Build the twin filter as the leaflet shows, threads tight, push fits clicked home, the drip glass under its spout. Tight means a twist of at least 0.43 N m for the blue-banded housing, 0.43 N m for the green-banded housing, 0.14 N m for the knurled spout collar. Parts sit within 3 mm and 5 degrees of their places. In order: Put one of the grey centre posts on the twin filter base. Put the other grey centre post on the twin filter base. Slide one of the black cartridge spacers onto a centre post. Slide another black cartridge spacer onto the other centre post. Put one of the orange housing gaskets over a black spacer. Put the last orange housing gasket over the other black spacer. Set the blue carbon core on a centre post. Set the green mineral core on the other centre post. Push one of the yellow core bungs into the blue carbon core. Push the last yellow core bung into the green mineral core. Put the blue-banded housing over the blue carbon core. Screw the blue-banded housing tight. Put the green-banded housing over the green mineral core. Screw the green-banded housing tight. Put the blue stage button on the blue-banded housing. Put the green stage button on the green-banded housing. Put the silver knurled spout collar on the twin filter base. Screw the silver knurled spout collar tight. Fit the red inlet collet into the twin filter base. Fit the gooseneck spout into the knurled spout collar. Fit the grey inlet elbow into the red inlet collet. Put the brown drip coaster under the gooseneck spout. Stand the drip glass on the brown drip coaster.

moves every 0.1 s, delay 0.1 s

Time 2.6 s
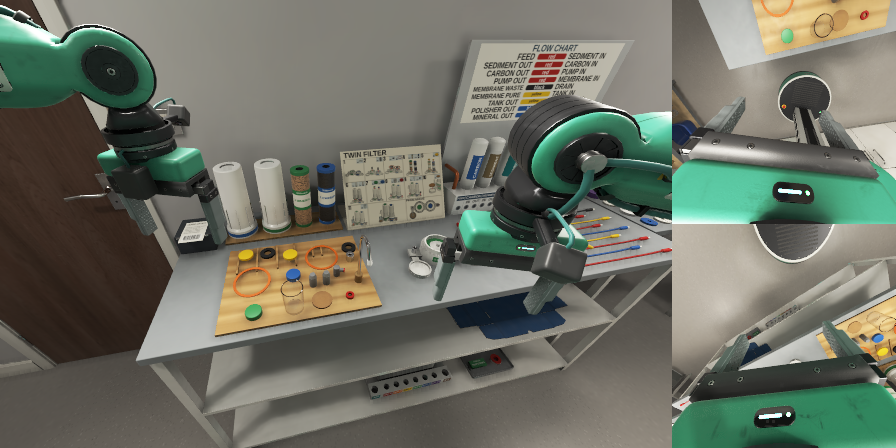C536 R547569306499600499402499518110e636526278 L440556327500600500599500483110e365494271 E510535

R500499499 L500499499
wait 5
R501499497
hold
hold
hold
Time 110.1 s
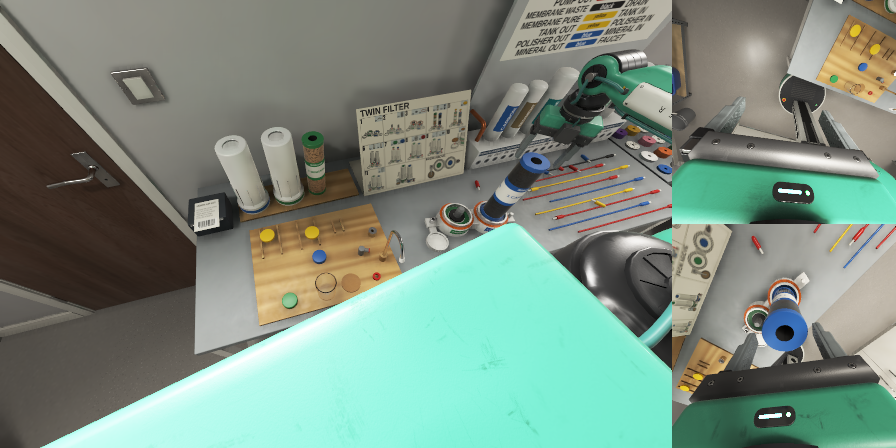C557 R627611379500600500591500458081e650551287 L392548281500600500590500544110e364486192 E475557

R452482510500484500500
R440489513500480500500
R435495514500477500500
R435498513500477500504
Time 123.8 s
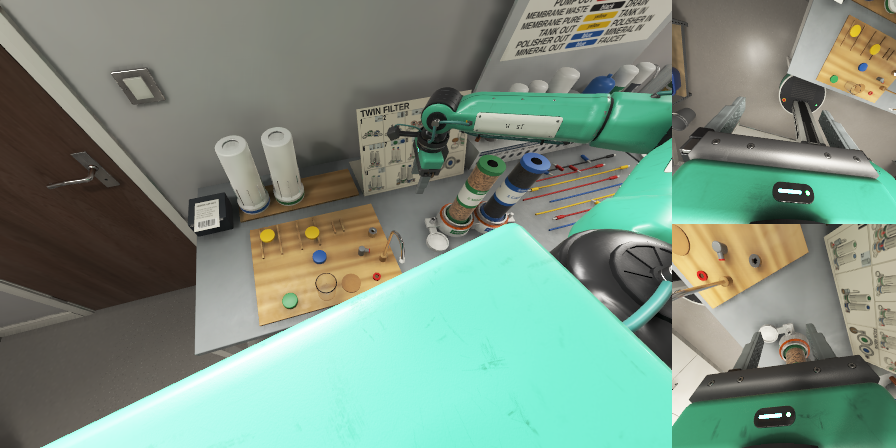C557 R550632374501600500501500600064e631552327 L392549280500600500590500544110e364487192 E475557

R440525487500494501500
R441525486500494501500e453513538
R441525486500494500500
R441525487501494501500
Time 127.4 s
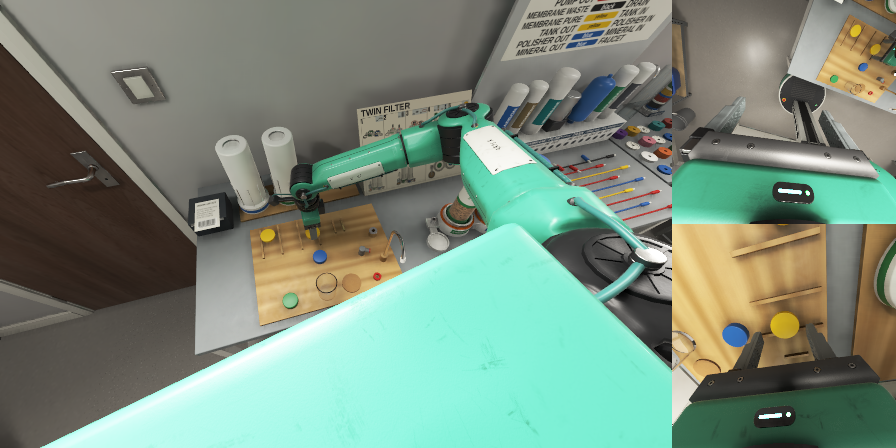C557 R477671360500600499477501597064e564579359 L393549280500600500590500544110e365487191 E475557

R501516500
R501511499
R500505499
R501501499501500500460
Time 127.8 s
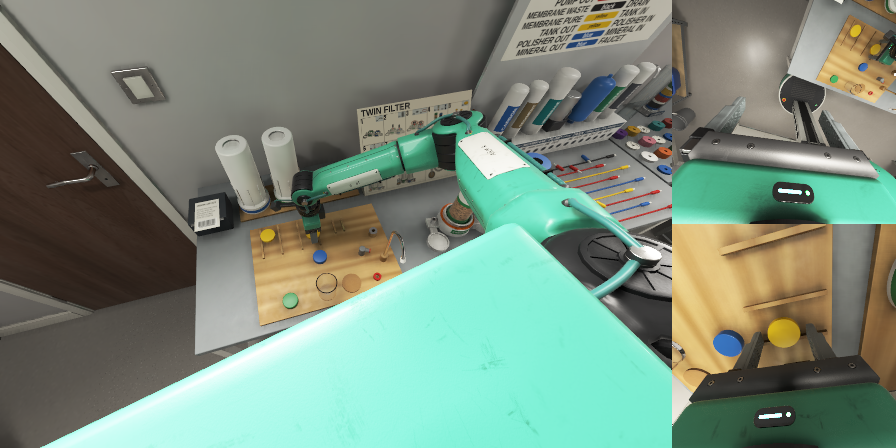C557 R477678361500600499477501597064e562582358 L393549280500600500590500544110e365487191 E475557

R501499499501500500460
R501499499500500500460
R501499500500500500490
R501498500500500500490
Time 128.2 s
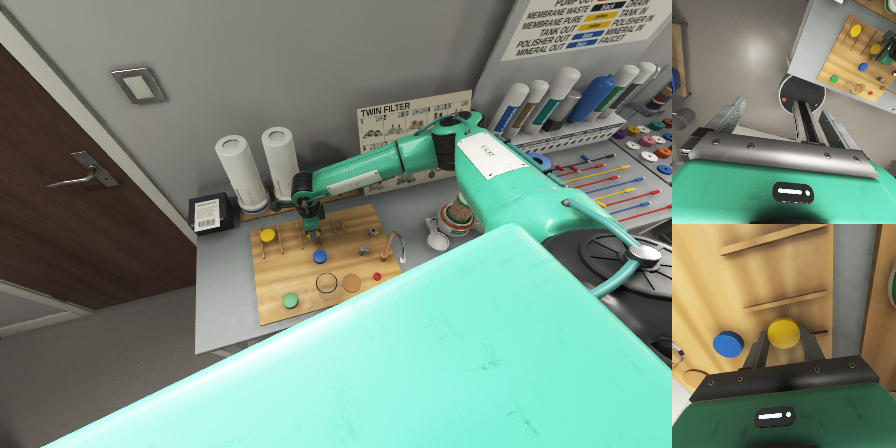C557 R477678361500600500477500597045e562582358 L393549280500600500590500544110e365487191 E475557

R501492500500500500490
R503484499
R513474499
R525467500
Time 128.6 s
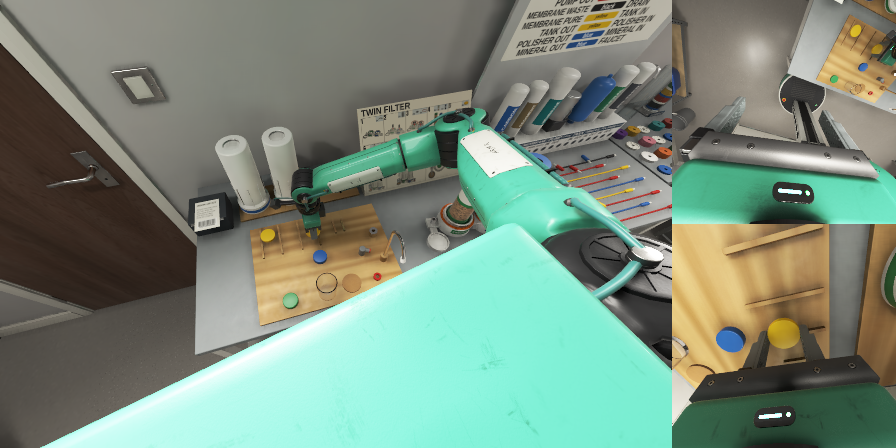C557 R478674361500600500477500597045e563581359 L393549280500600500590500544110e365487191 E475557

R540463501e543475499
R551463501e551472495
R557465501e556474489
R559466501e556475484
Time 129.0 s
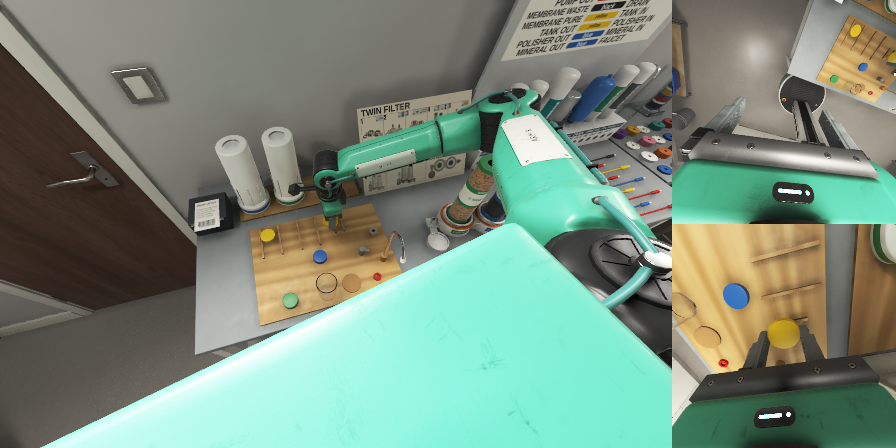C557 R492660361500600500477500597045e580571358 L393549280500600500590500544110e365487191 E475557

R559466501
R558467501
R557467501
R558466502
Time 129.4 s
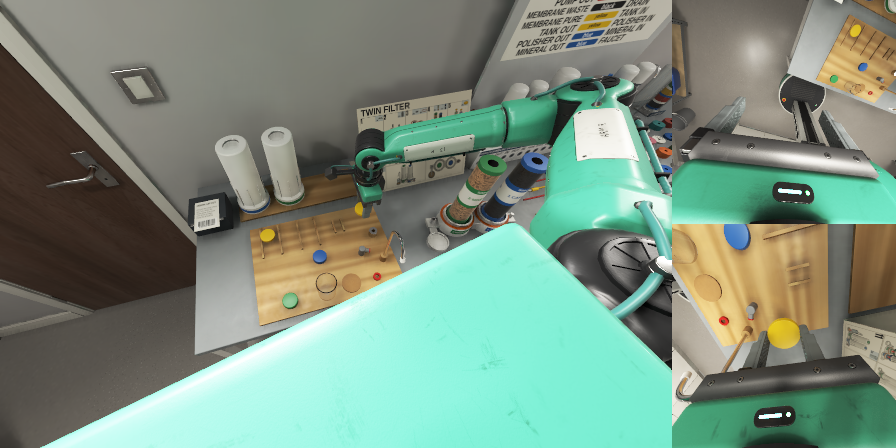C557 R520645363500600500477500597045e605561349 L393548280500600500590500544110e364487191 E475557

R557465502
R557465502
R556465502
R555464503
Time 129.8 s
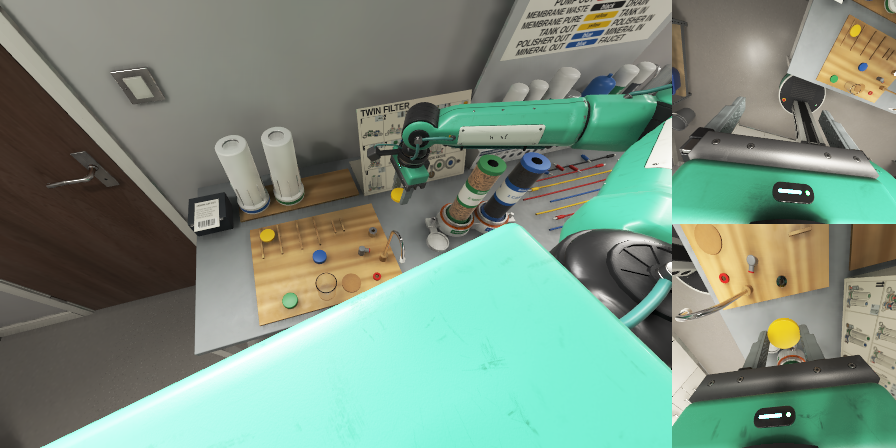C557 R543630364500600500477500597045e626554332 L393548280500600500590500544110e364487192 E475557

R555465504
R556465504499500500500
R557466504
R557467505
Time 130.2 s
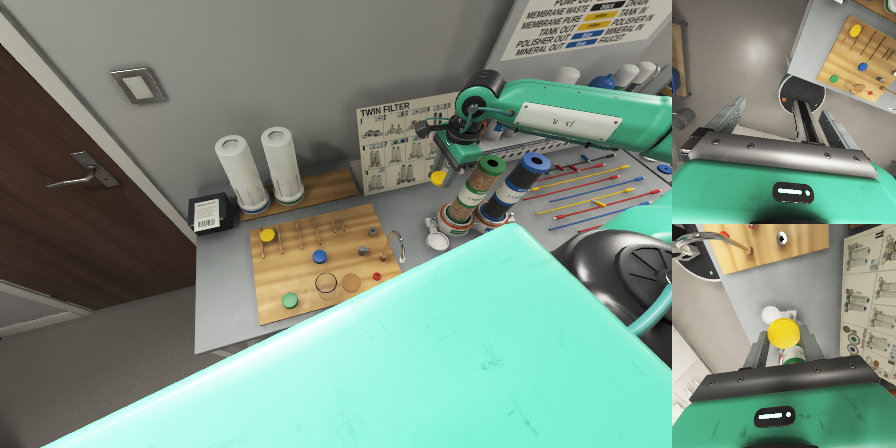C557 R567616367499600500476500597045e640550312 L392548280500600500590500544110e364487192 E475557

R558470506e515503464 Le500499501
R559473507
R561477508
R562482509
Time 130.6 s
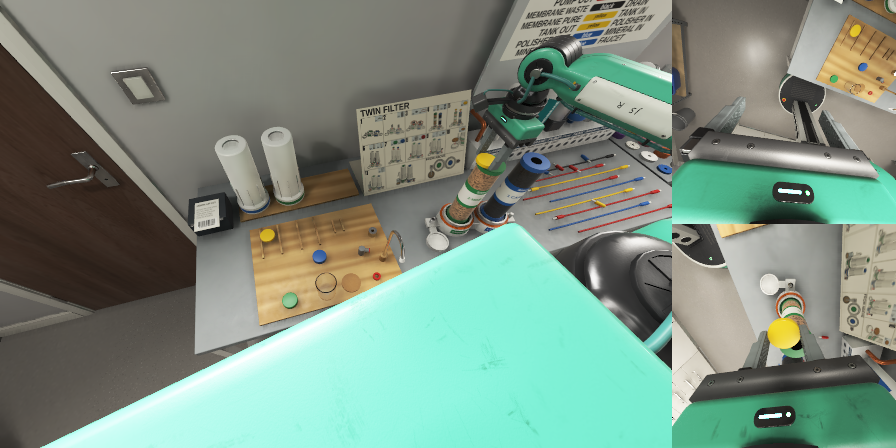C557 R592604370499600500476500597045e647551296 L392548281500600500590500544110e364487192 E475557

R562489511e504504483
R562495513
R561501514
R556505514
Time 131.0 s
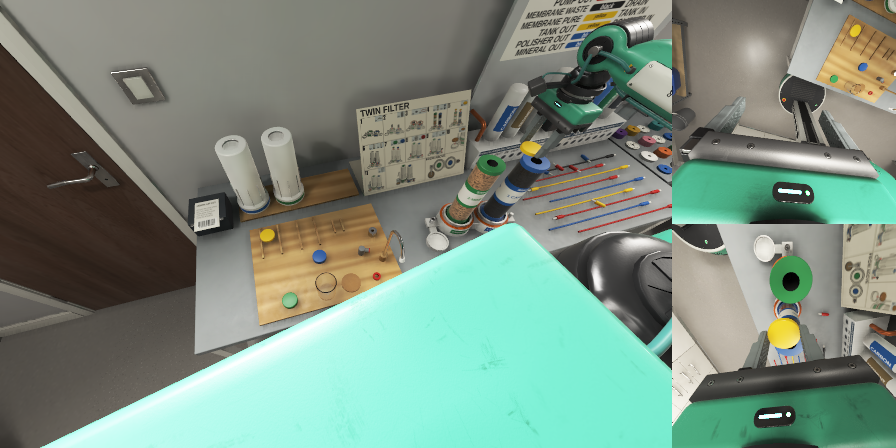C557 R618600376499600500476500597045e650552288 L392548281500600500590500544110e364487192 E475557

R544507511
R531507508500500499500
R520506505e499501503
R513506503e499502503
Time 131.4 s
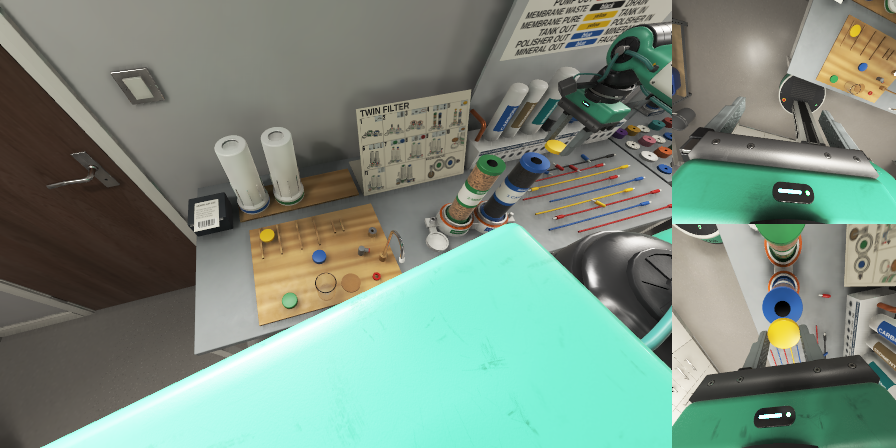C557 R634603380499600499476500597045e649551287 L392548281500600500590500544110e364487192 E475557

R506506501e499502503
R501506500
R499505499
R499503498
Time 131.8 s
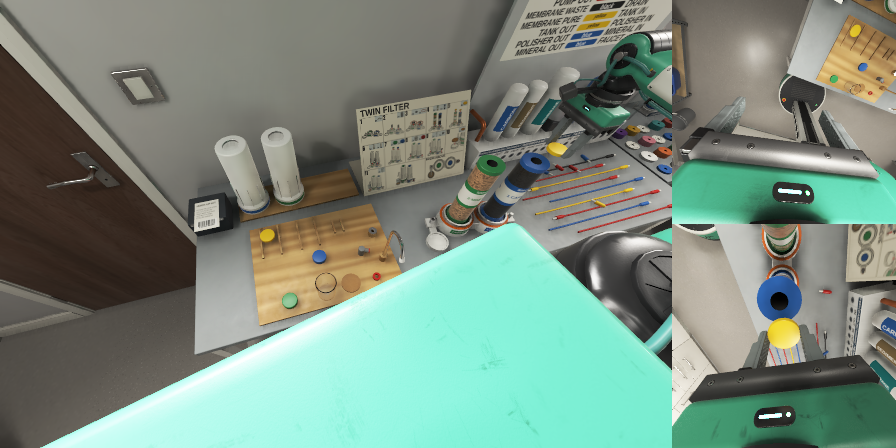C557 R638606381500600500476500597045e649552288 L392549281500600500590500544110e364487192 E475557

hold
R499499499
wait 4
R498498498
hold
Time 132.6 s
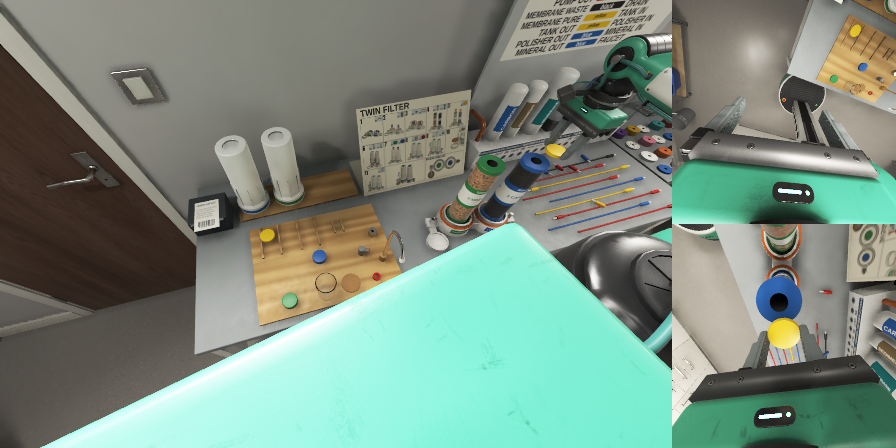C557 R638607381500600499476501597045e649552288 L392549281500600500590500544110e364487192 E475557

R498498498
hold
hold
hold
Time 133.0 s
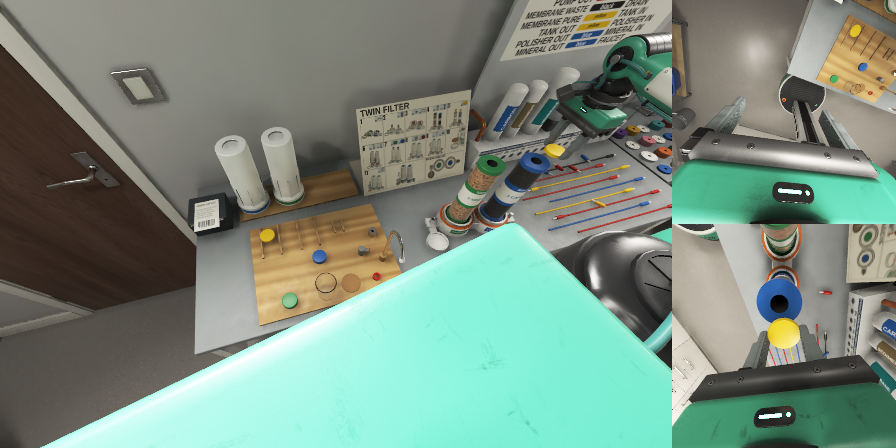C557 R637607381500600499476501597045e649552288 L392549281500600500590500544110e364487192 E475557

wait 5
R496499497
R491500496
R484501495
R479501494
R481501494
